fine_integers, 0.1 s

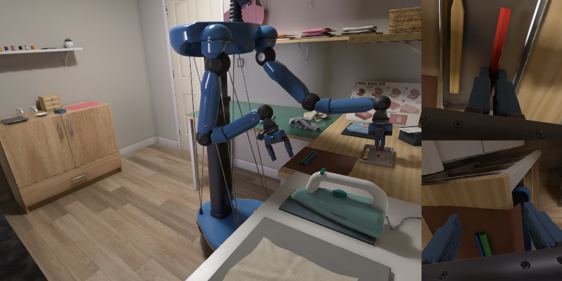R 358 -102 863, 43 0 -90, -90 0 -43, 85. L 700 258 856, 13 1 -99, 99 9 13, 11. Base. Camera 831 -1128 1380, -63 69 -36, 76 65 -6
35768,-10188,86272,-19773,19742,-4383,8500,69951,25789,85635,20606,22492,1475,1130,0,0,0

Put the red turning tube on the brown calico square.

35755,-10186,86272,-19771,19740,-4387,8500,66910,23535,85999,20702,22400,1467,879,-3,-19,1
